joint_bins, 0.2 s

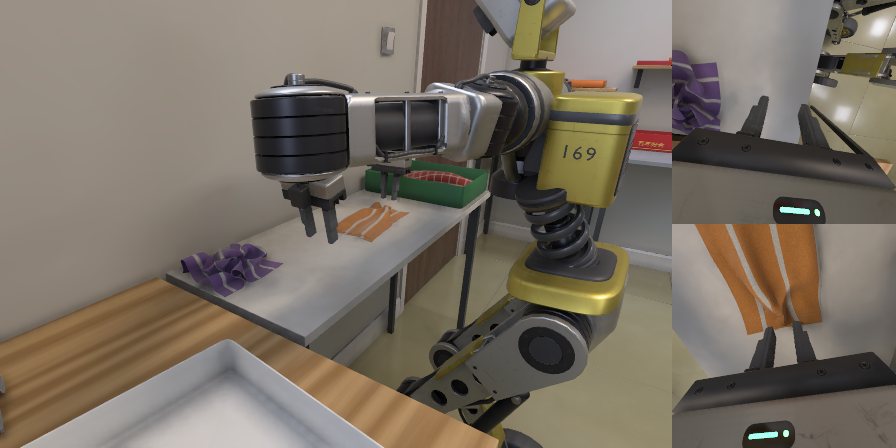R joints 80 54 -93 96 -94 77 -51, 455 -261 49, -1 7 -100, 100 5 -1, 25. L joints 101 81 -107 133 -84 74 -40, 305 250 123, -1 -24 -97, -100 1 1, 42. Torso joints 334. Base. Camera -150 805 413, 57 -75 -35, -79 -61 1

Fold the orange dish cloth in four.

127 128 127 128 127 128 129 57 128 128 128 128 128 128 128 98 128 128 128 128
